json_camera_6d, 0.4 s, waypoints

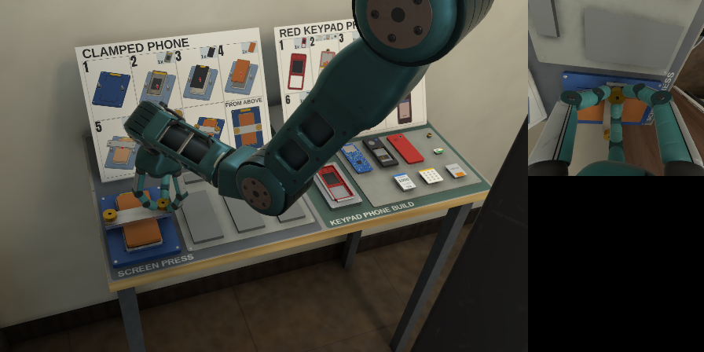R -210 52 1076, -7 79 61, -3 61 -79, 22, tips 0 -18 153, 18 10 152, -17 10 153. Base. Camera 818, 7 -74 -67
{"arm": {"position": [-0.210, 0.052, 1.076], "rotation": [0.997, 0.073, 0.022, -0.027, 0.609, -0.792], "gripper": 0.022, "thumb": [0.000, -0.018, 0.153], "index": [0.018, 0.010, 0.152], "middle": [-0.017, 0.010, 0.153]}, "base": [0.000, 0.000, 0.000]}

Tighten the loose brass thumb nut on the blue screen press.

{"arm": {"position": [-0.206, 0.051, 1.076], "rotation": [0.515, 0.604, -0.608, -0.847, 0.249, -0.470], "gripper": 0.007, "thumb": [0.000, -0.007, 0.148], "index": [0.005, 0.003, 0.146], "middle": [-0.002, 0.001, 0.145]}, "base": [0.000, 0.000, 0.000]}
